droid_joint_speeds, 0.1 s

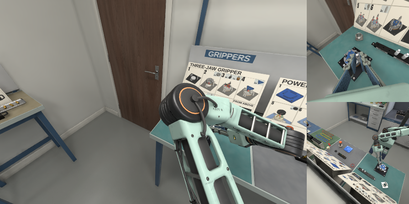R joints -57 56 -87 130 -71 -94 -127, 520 115 127, 50 60 -63, 79 -62 3, 14. Torso joints 333. Base. Camera -5 180 605, 70 41 -59, 51 -86 0

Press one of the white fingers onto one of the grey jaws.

[-0.02, 0.02, 0.08, -0.08, -0.15, -0.09, -0.15, 1.00, 0.000, 0.000, 0.000, 0.00]
